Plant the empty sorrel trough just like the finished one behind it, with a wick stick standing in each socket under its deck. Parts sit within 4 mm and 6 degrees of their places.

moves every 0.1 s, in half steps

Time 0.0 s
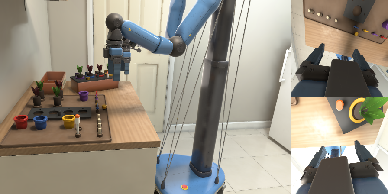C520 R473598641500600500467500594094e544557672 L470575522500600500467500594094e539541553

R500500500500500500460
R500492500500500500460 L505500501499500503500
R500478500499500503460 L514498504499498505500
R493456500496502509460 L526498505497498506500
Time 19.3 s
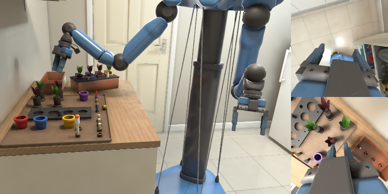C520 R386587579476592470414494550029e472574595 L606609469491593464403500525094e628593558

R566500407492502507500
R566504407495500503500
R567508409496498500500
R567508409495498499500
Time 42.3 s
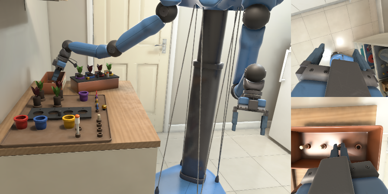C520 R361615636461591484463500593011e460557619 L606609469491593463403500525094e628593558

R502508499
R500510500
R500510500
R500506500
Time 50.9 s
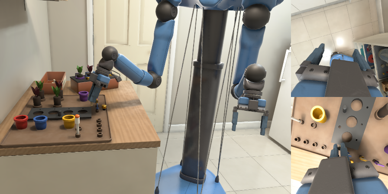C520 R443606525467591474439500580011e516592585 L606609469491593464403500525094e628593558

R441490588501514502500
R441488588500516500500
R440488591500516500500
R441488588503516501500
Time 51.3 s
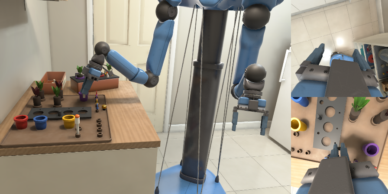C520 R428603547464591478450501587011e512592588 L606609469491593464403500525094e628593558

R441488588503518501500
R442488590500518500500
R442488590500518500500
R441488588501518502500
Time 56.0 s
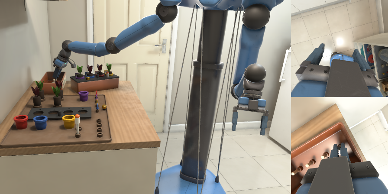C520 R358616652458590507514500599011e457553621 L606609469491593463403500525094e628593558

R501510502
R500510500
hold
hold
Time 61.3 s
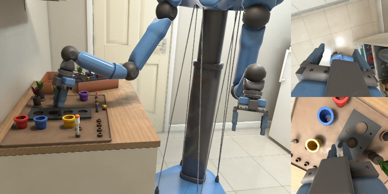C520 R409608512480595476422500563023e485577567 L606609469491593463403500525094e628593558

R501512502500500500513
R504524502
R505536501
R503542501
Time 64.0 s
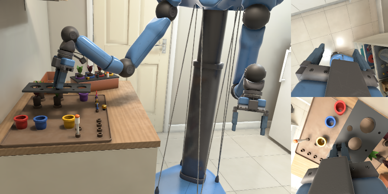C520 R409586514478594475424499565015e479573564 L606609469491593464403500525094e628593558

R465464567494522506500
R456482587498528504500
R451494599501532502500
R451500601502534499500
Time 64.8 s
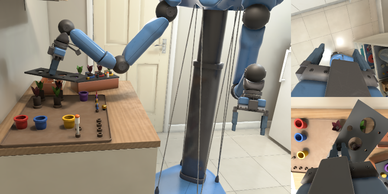C520 R389582552469594487463500593015e471571578 L606609469491593463403500525094e628593558

R461502588502538496500
R462502585502536496500
R461500583501536497500
R459500584501538497500
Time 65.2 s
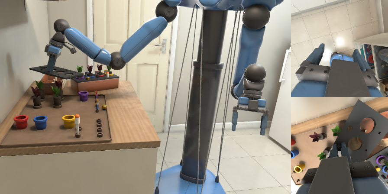C520 R380583571469595497491500600015e466568585 L606609469491593463403500525094e628593558

R460502586502538499500
R461500588501536502500
R460500589501536502500
R458500590500538500500
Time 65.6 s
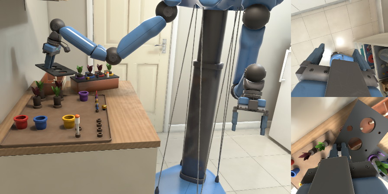C520 R370584591470595506520500598015e460563591 L606609469491593463403500525094e628593558

R457502593502538499500
R458506597502536499500
R458512597501534502500
R457520595501532502500
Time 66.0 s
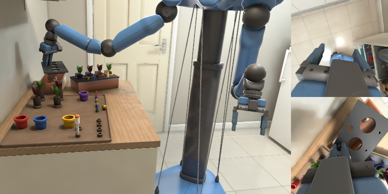C520 R360586612473595514546500589015e453553599 L606609469491593463403500525094e628593558

R464528580500528500500
R475536559500522500500
R484538535503514501500
R492528514503508501500
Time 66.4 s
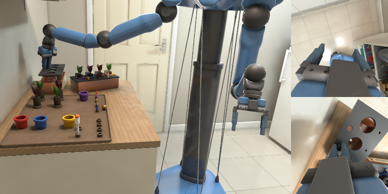C520 R354594626476595519561499579015e447543605 L606609469491593463403500525094e628593558

R499516503500504500500
hold
hold
hold
hold
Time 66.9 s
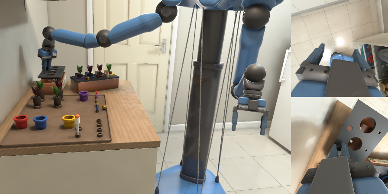C520 R354596626476595519562500578015e447542605 L606609469491593463403500525094e628593558

hold
R501500497
R501504497
R500508500500502500500
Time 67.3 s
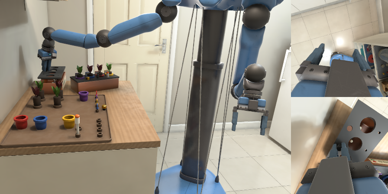C520 R354598626476595519562500578015e447542605 L606609469491593463403500525094e628593558

R500508500
R502508499500500500500
R502508499
R503510501
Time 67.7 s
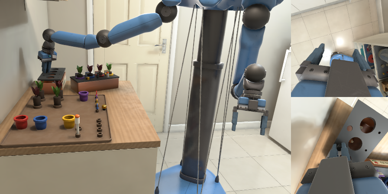C520 R353600626476595519563500578015e447542605 L606609469491593463403500525094e628593558

R501508502
R501508502
R500508500
R502506499
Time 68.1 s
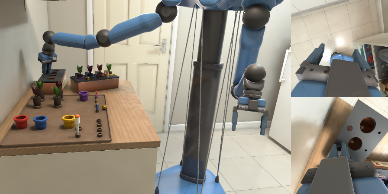C520 R353602626476595519563500578015e447542605 L606609469491593463403500525094e628593558

R502504499
R502506499
R500506500
hold
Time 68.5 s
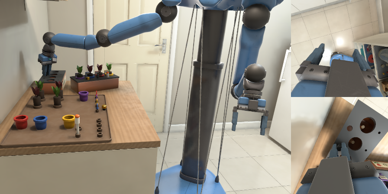C520 R353604626476595519563500578015e447542605 L606609469491593463403500525094e628593558

hold
hold
R502498499500500500540
R502498499500500500540
R503498501500500500540
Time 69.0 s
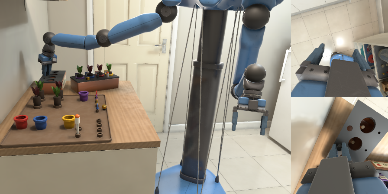C520 R353604626476595519563500578025e447542605 L606609469491593463403500525094e628593558

R501500502500500500540
R500502500500500500529
R500500500
hold
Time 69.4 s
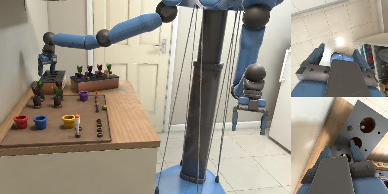C520 R354604626476595519563500578068e447542605 L606609469491593463403500525094e628593558

hold
R500498500
R500490500
R500482500
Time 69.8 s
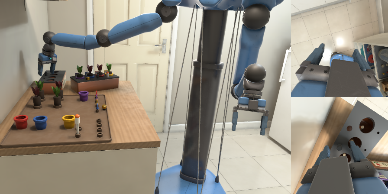C520 R354603626476595519563500578068e447542605 L606609469491593463403500525094e628593558

R500470500
R503462498
R510456482500498500500
R520456463500494500500
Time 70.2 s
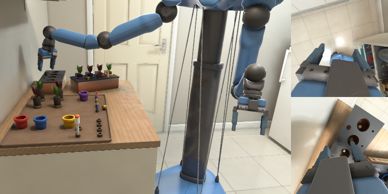C520 R355594623476595519562500579068e448545604 L606609469491593463403500525094e628593558

R532464437500488500500
R543476416500486500500
R549486406500484500500
R548490404501482497500
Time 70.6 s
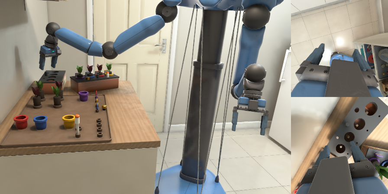C520 R365589605473595516552500585068e455557597 L606609469491593464403500525094e628593558

R548492404501482497500
R548492404500480500500
R550492403500480500500
R550494403499478498500
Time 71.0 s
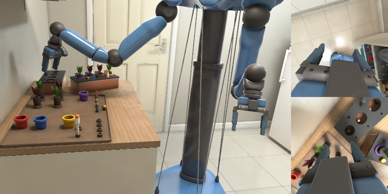C520 R376587584471595512539500592068e463565588 L606609469491593463403500525094e628593558

R550496403499478498500
R549498401500478500500
R549498401499476503500
R548500404499476503500
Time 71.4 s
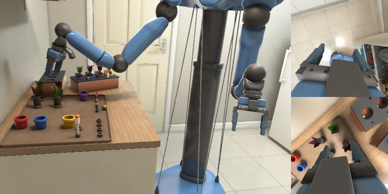C520 R387587563468595507522500598068e470571579 L606609469491593463403500525094e628593558

R548502404499476503500
R548504404499478503500
R550506403498478501500
R550508403499476498500
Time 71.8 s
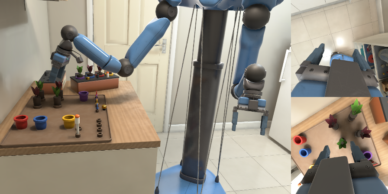C520 R398588542466594501504501600068e478574572 L606609469491593463403500525094e628593558

R550510403501478497500
R551510405501478497500
R549512406501478497500
R549516406501480497500
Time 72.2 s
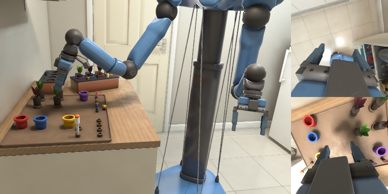C520 R409590521468595496488500599068e483575564 L606609469491593463403500525094e628593558

R549518406499482498500
R549520406499482498500
R546528410501482497500
R543536416500484500500
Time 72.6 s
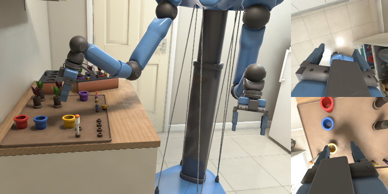C520 R420596500470595493475499597068e488574556 L606609469491593463403500525094e628593558

R536544435498488501500
R525546455500492500500
R512538477500494500500
R505526492
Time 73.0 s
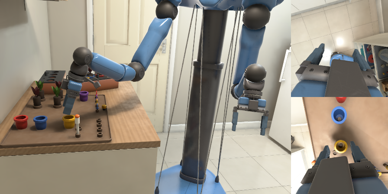C520 R424605492470595491469499595068e492575554 L606609469491593464403500525094e628593558

R502512499497498499500
R500502500
hold
hold
hold
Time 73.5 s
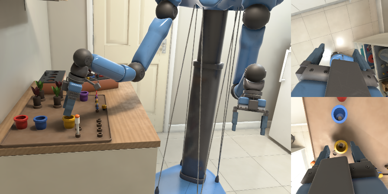C520 R424606492471595490468500595068e492575554 L606609469491593463403500525094e628593558

R501508502
R500518504502500499500
R500526504
R499528503
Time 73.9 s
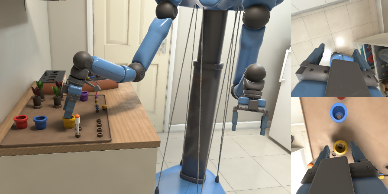C520 R424609492471595491468500595068e492576555 L606609469491593463403500525094e628593558

R499522503
R501514502
R500506500
hold
